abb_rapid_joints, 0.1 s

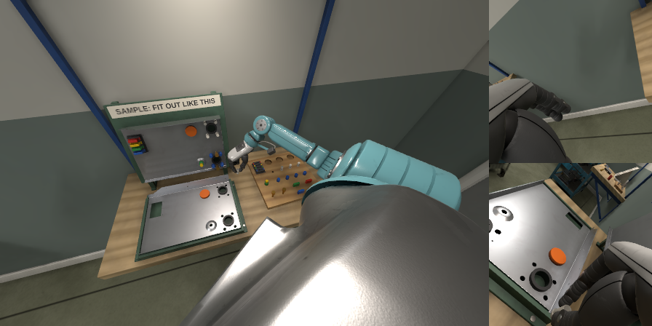R joints 6 49 4 93 82 -76 -57, 404 -395 112, 2 3 -100, 58 82 3, 0, tips 15 35 124, 16 56 126, 6 44 64. L joints 11 65 -5 144 49 -88 49, 362 302 255, 0 0 -100, -100 0 0, 96, tips 15 12 123, 21 -106 124, 4 -106 125. Torso joints 435. Base. Head -50 46. Camera 84 -61 633, 45 -53 -72, -76 -65 0
T_ROB_R: MoveAbsJ [5.5,49.4,4.2,93.3,81.5,-76.0,-56.7], vmax, fine, tool0;
T_ROB_R: g_MoveTo 0.0;
T_ROB_R: Set_thumb [14.8,35.0,124.1];
T_ROB_R: Set_index [16.0,55.5,125.8];
T_ROB_R: Set_middle [6.2,44.0,64.4];
T_ROB_L: MoveAbsJ [10.9,65.4,-5.2,144.0,48.7,-88.4,49.2], vmax, fine, tool0;
T_ROB_L: g_MoveTo 96.0;
T_ROB_L: Set_thumb [15.2,12.0,123.1];
T_ROB_L: Set_index [21.2,-105.7,124.2];
T_ROB_L: Set_middle [4.1,-106.2,125.3];
Set_torso [435.3];
Set_base [0.0,0.0,0.0];
Set_head [-49.8,46.0];

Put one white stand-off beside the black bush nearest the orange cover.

T_ROB_R: MoveAbsJ [13.5,45.7,-3.7,90.5,78.9,-76.5,-57.9], vmax, fine, tool0;
T_ROB_R: g_MoveTo 0.5;
T_ROB_R: Set_thumb [16.8,49.4,119.6];
T_ROB_R: Set_index [18.2,41.2,120.4];
T_ROB_R: Set_middle [6.1,43.9,63.5];
T_ROB_L: MoveAbsJ [10.8,65.4,-5.1,144.0,48.7,-88.3,49.2], vmax, fine, tool0;
Set_base [0.2,0.0,0.0];
